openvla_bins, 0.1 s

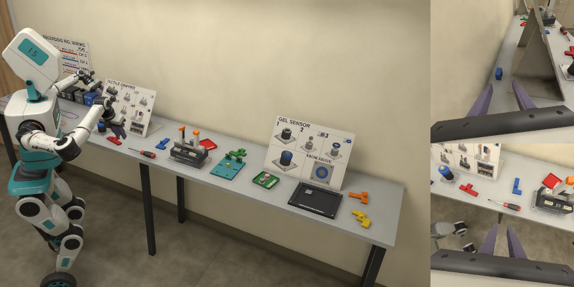R -491 -41 1937, 14 56 81, 93 20 -30, 27. L -737 -316 2616, 77 62 17, -21 49 -85, 54. Base. Camera 1178, 2 -86 -51

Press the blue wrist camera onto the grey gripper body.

128 128 128 128 128 128 53 129 129 129 128 128 128 108 128 128 128
